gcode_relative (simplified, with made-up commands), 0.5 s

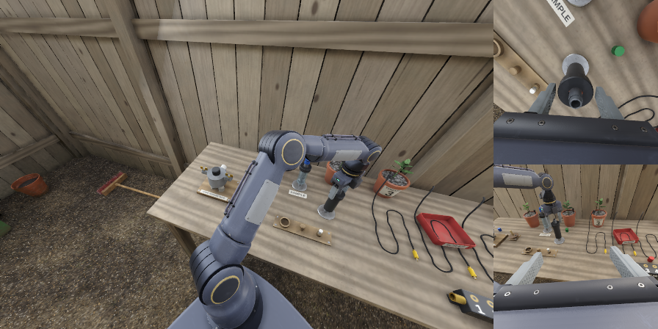R 299 -285 352, 75 56 -36, 60 -80 1, 110. L 591 96 150, 0 -1 -100, 95 -31 0, 64. Base. Head 46 43. Camera 30 59 696, 51 53 -68, 72 -70 0

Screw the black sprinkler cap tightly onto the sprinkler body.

T2 G91 G1 X-0.1 Y0.1 Z-0.5 A0.0 B0.2 C56.4 S64.2
